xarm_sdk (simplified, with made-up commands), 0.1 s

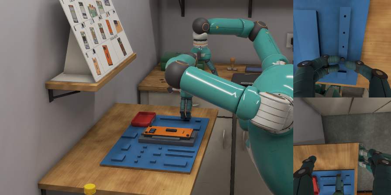R 378 -335 1030, 1 -1 -100, -100 0 -1, 126, tips 0 -75 146, 12 74 147, -12 74 147. L 400 -149 921, 0 6 -100, 0 -100 -6, 10, tips 0 14 129, 12 -13 131, -12 -13 131. Base. Camera 89 1681 1602, 24 -92 -30, -97 -25 -2
right.set_servo_cartesian([377.5, -335.2, 1029.9, -179.7, -0.5, -89.8])
right.set_gripper_position(850)
right.move_thumb(0.0, -74.9, 145.6)
right.move_index(11.5, 73.7, 146.7)
right.move_middle(-11.5, 73.7, 146.7)
left.set_servo_cartesian([400.0, -149.2, 920.5, -176.5, -0.2, -0.1])
left.set_gripper_position(68)
left.move_thumb(0.0, 14.2, 129.2)
left.move_index(11.5, -12.9, 130.6)
left.move_middle(-11.5, -13.1, 130.7)
base.move(0.0, 0.0, 0.0)

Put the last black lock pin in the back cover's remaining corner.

right.set_servo_cartesian([377.6, -335.1, 1030.2, -179.7, -0.5, -89.8])
right.move_index(11.5, 73.6, 146.8)
right.move_middle(-11.5, 73.6, 146.8)
left.set_servo_cartesian([399.9, -149.2, 917.4, -176.5, -0.2, -0.1])
left.set_gripper_position(70)
left.move_thumb(0.0, 14.6, 129.0)
left.move_index(11.5, -13.2, 130.8)
left.move_middle(-11.5, -13.2, 130.7)
